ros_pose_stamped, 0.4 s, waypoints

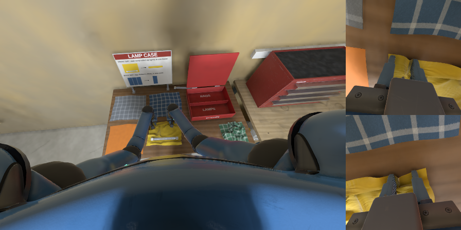R 487 -44 14, 0 1 -100, 0 -100 -1, 34. L 488 124 14, 0 0 -100, 1 -100 0, 34. Base. Head -6 63. Camera 93 -6 920, 45 -5 -89, -10 -99 0
right_pose: {position: {x: 0.4873, y: -0.0445, z: 0.0139}, orientation: {x: -1.000, y: 0.001, z: 0.003, w: 0.005}}
right_gripper: {position: 0.0340}
left_pose: {position: {x: 0.4881, y: 0.1238, z: 0.0138}, orientation: {x: 1.000, y: 0.003, z: -0.002, w: 0.000}}
left_gripper: {position: 0.0342}
base: {forward: 0.0000, left: 0.0000, turn_left: 0.000}
head: {pan: -0.102, tilt: 1.098}

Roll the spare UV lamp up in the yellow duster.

right_pose: {position: {x: 0.4875, y: -0.0449, z: 0.0212}, orientation: {x: -1.000, y: -0.005, z: 0.001, w: -0.001}}
left_pose: {position: {x: 0.4879, y: 0.1243, z: 0.0200}, orientation: {x: 1.000, y: -0.002, z: 0.001, w: -0.002}}
base: {forward: 0.0000, left: -0.0001, turn_left: 0.000}
